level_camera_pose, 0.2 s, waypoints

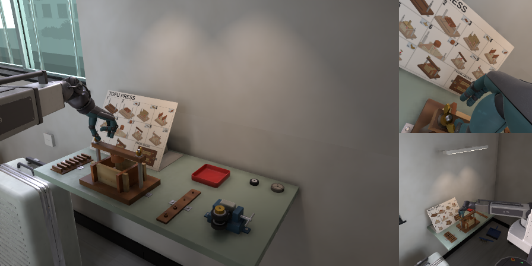R -359 422 1040, 0 100 0, 71 1 71, 32, tips 14 28 121, 24 75 123, 6 75 123, -8 32 79, -18 32 70. Base. Camera 597, 1 36 93, 100 -2 0
R410606510500600500571501571032t500500500i500500500m500500500r500500500l500500500 B500500500

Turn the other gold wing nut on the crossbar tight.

R403606513500600500561500579042t499490501r500500499l500500501 B499500500
